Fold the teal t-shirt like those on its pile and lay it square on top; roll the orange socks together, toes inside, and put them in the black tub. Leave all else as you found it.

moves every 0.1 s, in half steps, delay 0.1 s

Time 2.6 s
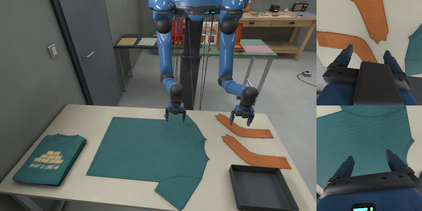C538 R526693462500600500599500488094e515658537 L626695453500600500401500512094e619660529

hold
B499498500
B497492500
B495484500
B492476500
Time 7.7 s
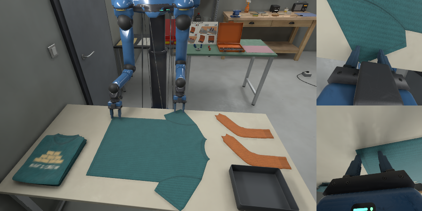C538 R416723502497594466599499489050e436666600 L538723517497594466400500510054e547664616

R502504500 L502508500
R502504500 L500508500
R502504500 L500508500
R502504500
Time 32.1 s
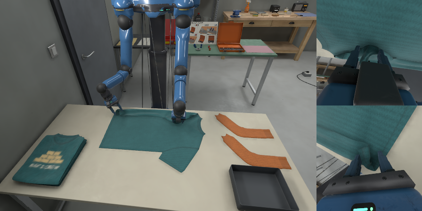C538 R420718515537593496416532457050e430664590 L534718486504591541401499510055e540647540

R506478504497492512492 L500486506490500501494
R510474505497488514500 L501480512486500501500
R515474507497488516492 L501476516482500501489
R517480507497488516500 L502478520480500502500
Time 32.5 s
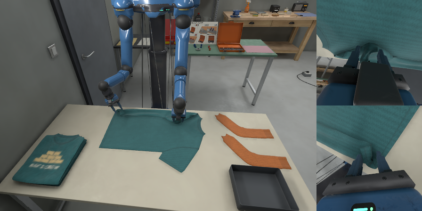C538 R421715515530595497416525452042e432665592 L534716487503594535401499510049e540652546

R519488507497486516491 L502482522478500502492
R521494508499484518500 L502490528476500502500
R527498510499482518491 L503496532476500502490
R531500510499482518500 L503498538478500502500
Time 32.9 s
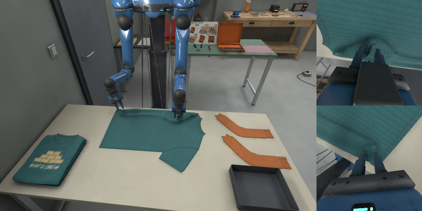C538 R425712517518598498419513443028e435666595 L534712492502598518401500510036e542660561

R533500509501484518491 L503500544480500502491
R531500510501484516500 L503500544480500502500
R529500508499484516500 L503502538480500502495
R525504506501484516500 L502506530484500501500
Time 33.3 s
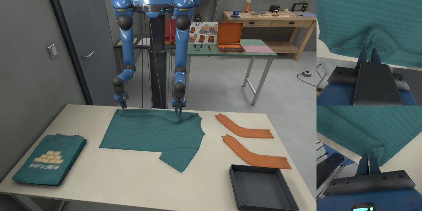C538 R432712519504600499426503433010e437666598 L535712501500600502401500510017e544665579

R520510504503484514490 L502510524488500501500
R516514501503486514500 L499516516490500501500
R512516501503488512500 L499518512492500501500
R506508500500492506500 L498512506
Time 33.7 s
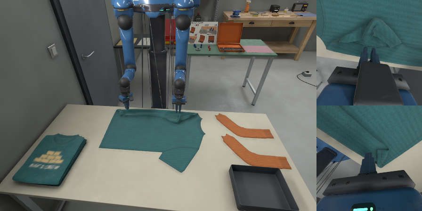C538 R436714520493600501435496425000e439666598 L535714507499600491401500510012e545666591

R502502500 L500504502500500500503
L500500500
hold
L500500500500500500497
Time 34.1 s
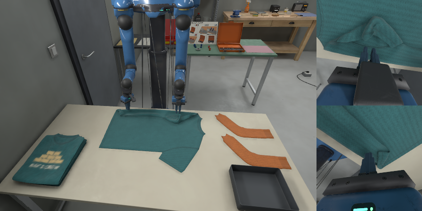C538 R437715520490599501437494422000e439666598 L535715508499599490401500510013e545666593

hold
hold
hold
R500512498502496504500 L498512500496500500500
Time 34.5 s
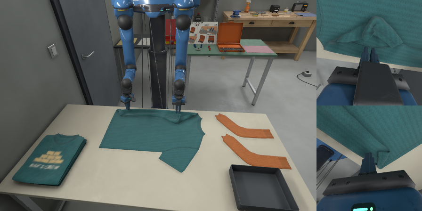C538 R437715520490599501437494422000e439666599 L535716508499599490401500510009e545666593

R500524494503490508500 L496524500494500500500
R497524492503488508500 L496526500492500503500
R497520492503486508500 L496520498490500503504
R493516492505484512500 L498518494490500501500
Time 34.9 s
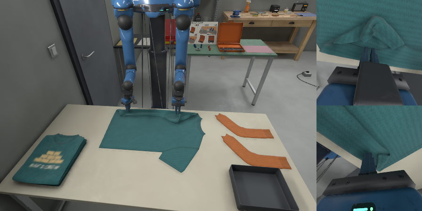C538 R437719519486599502442493419000e439666597 L534720507498599486401500510009e545667595

R489512493505482512500 L497514486488500501500
R481506493505482512500 L496508478488500501500
R477502494505482510500 L496502472490500501506
R475500492505482508500 L497500468492500501500
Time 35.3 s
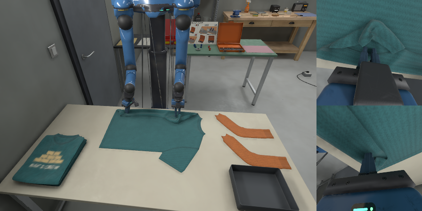C538 R434722517477597503454492412000e440666595 L534723505498597478401500510013e546667597

R471500492506484506500 L497500468492500501504
R469500492506484506500 L495498468494500500500
R469500492504484506500 L496498470494500500505
R469500492504486504500 L497498468494500500500
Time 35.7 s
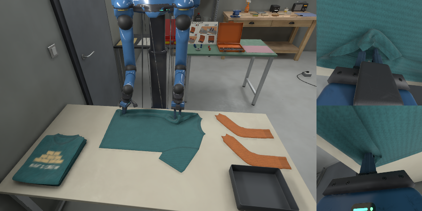C538 R428722515472596504466494406000e439665593 L533723498497596473401500510023e545666593

R471498492504488504500 L498500472496500500500
R482498495 L497498482
hold
R500500500
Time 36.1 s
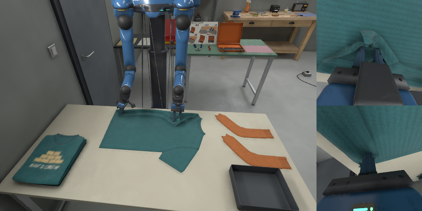C538 R423722514469595504475496403000e439665591 L532723492497595470401500510028e545666589

hold
hold
hold
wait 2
R492500497502492498500
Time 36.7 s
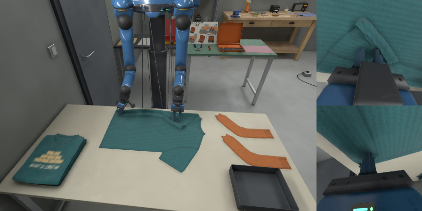C538 R423722514469595504474496403000e439665591 L532723492497595469401500510028e545666589

R486500495504484494500 L502502502
R481500493503478492500 L502504504
R479502494503476492500 L500502506498498500500
R479502494505476492500 L500500506
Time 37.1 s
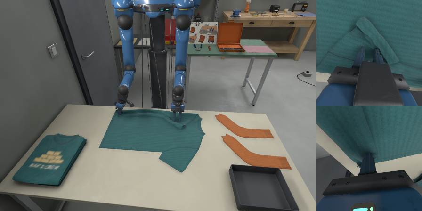C538 R420722513472596503485499401000e438665591 L532723492497595469401500510028e545666590

R479500494505476492500 L501500508500500500500
R479500494505474490500 L503500512
R479500494505472490500 L503500516
R479498494503472492500 L503500518
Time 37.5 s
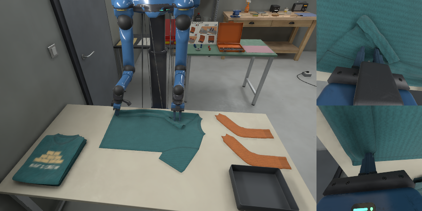C538 R415722511479598502504503400000e436665590 L533723494497595469400500510028e545666592

R479498494503472492500 L503500518
R481498493503472492500 L504500520
R483498493503474492500 L504500520
R486498495504478494500 L504500520
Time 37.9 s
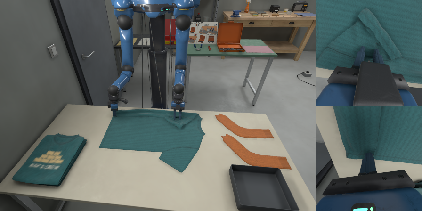C538 R411722510485599501526505403000e435664588 L533723498497595469400500510028e545667596

R486498497502480494500 L501500518
L501500512
R498498498
hold
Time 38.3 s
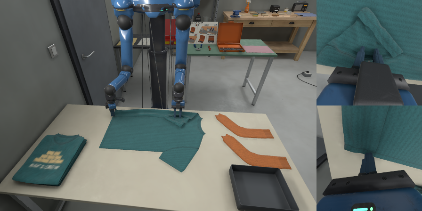C538 R408722509490599501539505408000e433664587 L534723502497595469400500510028e546666599

hold
hold
R500486500498508496510 L500484500500510498500
R500472500493518492508 L502468498500520494504
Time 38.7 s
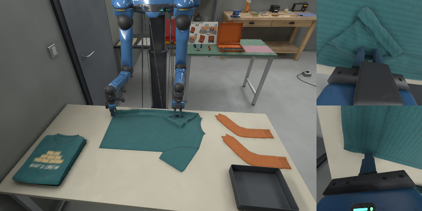C538 R408721509490599501538504408000e433664586 L534723502497595469401500511028e546666599

R502466498491522491500 L502460494499524492500
R502466496491524491511 L501458490499526492505
R502464496491526491500 L501456486501528492500
R504462494491528491510 L503456482501530492500
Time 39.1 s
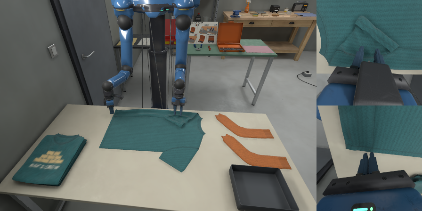C538 R409714508496600495522496402006e433664587 L534714500496595469405506529033e546666598

R503460490493530492500 L504454476499532490500
R505458486494532494505 L504450470499534490503
R507456483492534497500 L505448461501534490500
R508454479492534497505 L504450454501534488500
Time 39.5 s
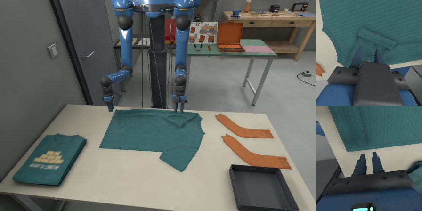C538 R410705506500599490498490401021e432664587 L535703494496595470416512552036e545666591

R508456475492534497500 L506454447499536488500
R508458473492534497505 L506456445499536488503
R510462473492534497500 L504462446499534488500
R508464471492534495503 L502468446499534490500
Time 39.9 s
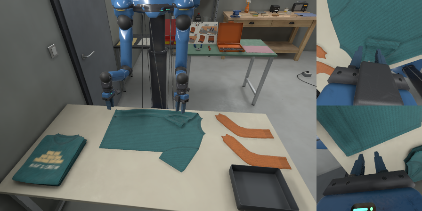C538 R411695500498599483471484406031e432663584 L536693483496596471434520573039e544665577

R506470471494534494500 L502472448501534490500
R506474469494532494500 L502476448501534490500
R505476467494532494500 L500480446501532490500
R503480468496532494504 L500482446501528492503
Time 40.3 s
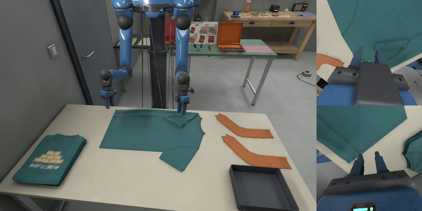C538 R413689494497598479448480417034e431662579 L536688471496596473457523587039e543660563

R501482468496530494500 L500486450501526492500
R501484468496528494500 L500488452499526492500
R501488468496526494500 L499490456500524494500
R502490472496522494500 L499494462500518494500
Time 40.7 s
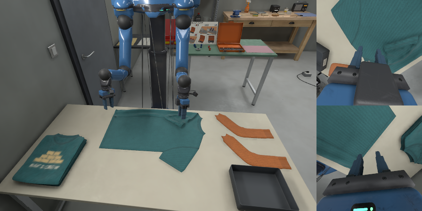C538 R413685486497597476430481432038e431659573 L536685460497597474477524594042e543655551

R503494484498512496500 L498496478500510496500
R502496494498504498503 L500498494
R500498500
hold
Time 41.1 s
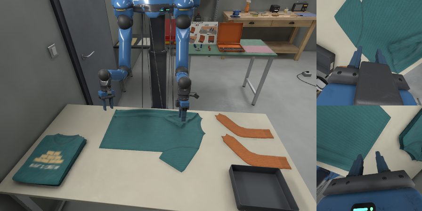C538 R414684483497597475424481438040e431658570 L536685455497597475484524596042e542652546

hold
hold
hold
B501500500
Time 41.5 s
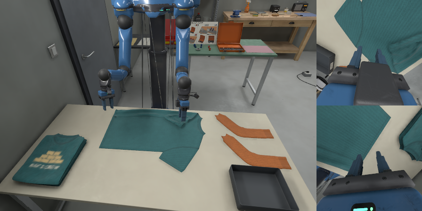C538 R414684483497597475424481438041e430658570 L536684456497597475484525596042e542652547

B505500500
B511500500
B517500500
B521500500
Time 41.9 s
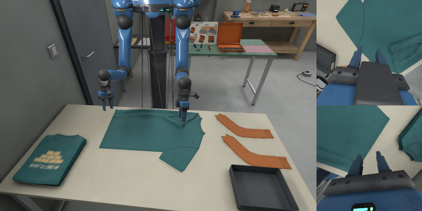C538 R413684481497597474424481438041e430658568 L536684453497597474484525595042e542652544

B525500501
B529500501
B531500500
B531500500
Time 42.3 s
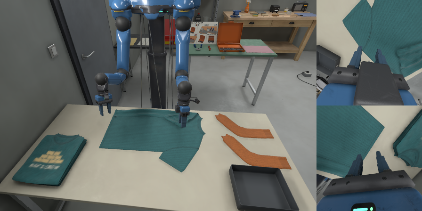C538 R412684468497597475424481438041e429658557 L535684441497597475484525596042e541652534

B531500500
B531500500
B530500501
B527500501
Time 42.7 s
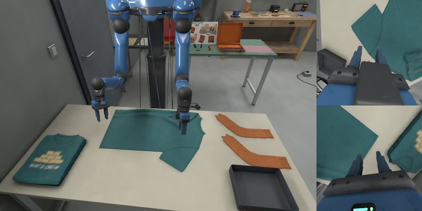C538 R411684455497597475424481438041e428658544 L533685427497597475484525596042e540652520

B523500500
B518500500
B513500500
B507500500
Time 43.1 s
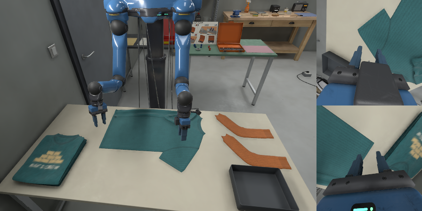C538 R410685445497597475424482438041e427658533 L532685418497597475484524596042e539652510

hold
hold
hold
hold
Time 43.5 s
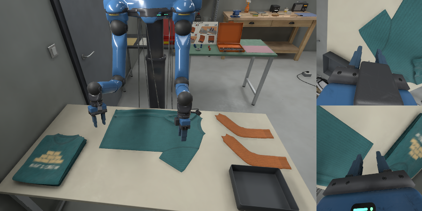C538 R410684444497597475424481438041e426658531 L532684417497597475484525596042e538652508

hold
hold
R500506500e500506500 L500506500e500506500
R500518502e500518500 L500518502e500518500
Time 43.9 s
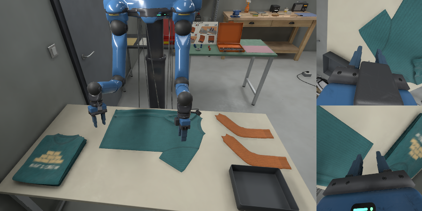C538 R410685444497597475424481438041e426658531 L532685417497597475484525596042e538652508

R500532502e500532500 L500532502e500532500
R500544500e500540502 L500544500e500540502
R500550500e500542504 L500550498e500542502
R500546500e500542502 L500544498e500540502
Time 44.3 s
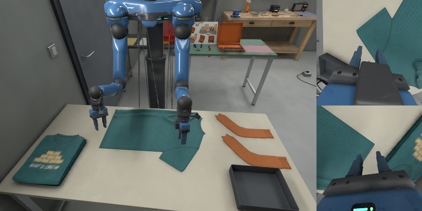C538 R410693444497597475424481438041e426664532 L532693417497597475484525596042e538658508

R500538500e500540500 L500538500e500540500
R500538500e500540500 L500538502e500540500
R500538500e500540500 L500538502e500540500
R500538502e500540500 L500536500e500540500
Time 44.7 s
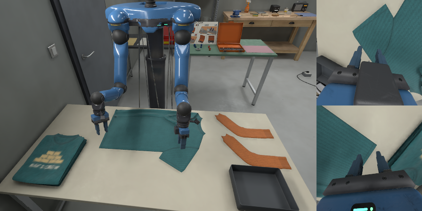C538 R410702444497597475424481438041e427673532 L532702417497597475484525596042e538667508

R500538500e500540500 L500538500e500540500
R500538500e500540500 L500538500e500540500
R500530500e500538496 L500530500e500538498
R500516500e500528496 L500516500e500528496
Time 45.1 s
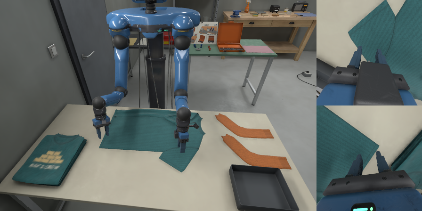C538 R410711444497597475424481438041e426682532 L532711417497597475484525596042e538676508

hold
hold
hold
hold
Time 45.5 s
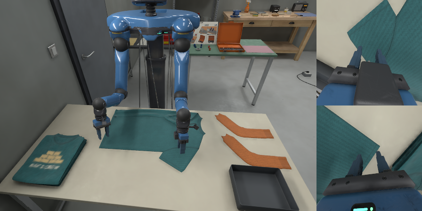C538 R410712444497597475424481438041e426686531 L532712417497597474484525595042e538680508

hold
R500504498504500500500 L497502490504500500500
R500506496508500499497 L497504480506502500500
R501510492510500499500 L494506474510502499500
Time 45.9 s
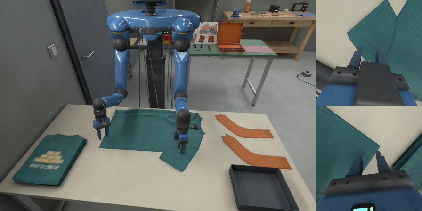C538 R410712444497597476424483437041e426685531 L532712416497597476484523596042e538679507

R501514490512500499500 L494510470512502497497
R499518490514500499500 L493514464512502497500
R499520490516502497500 L493518462514502499500
R499522490516502497500 L493520466516504499500
